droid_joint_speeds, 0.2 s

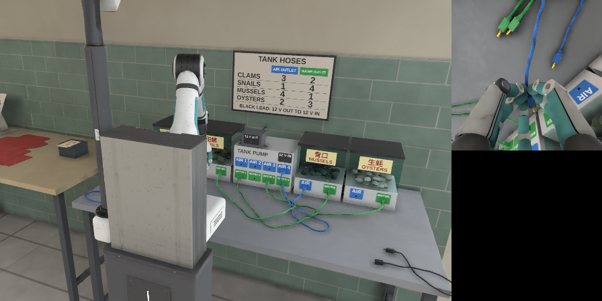R joints -19 27 106 0 45 36, 559 167 106, 3 0 -100, 96 -29 3, 12, tips 0 -12 144, 12 -2 144, 12 10 146, -13 6 145, -5 -3 141. Torso joints 619. Base. Camera -838 -469 751, 88 32 -34, 35 -94 2

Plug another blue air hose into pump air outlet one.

[0.44, -0.19, 0.30, -0.09, -0.32, -1.22, 1.00, 0.000, 0.000, 0.000, 0.000, 0.000, 0.000, 0.000, 0.000, 0.000, 0.000, 0.000, 0.000, 0.000, 0.000, 0.000, 0.000, 0.000, 0.000, 0.00]
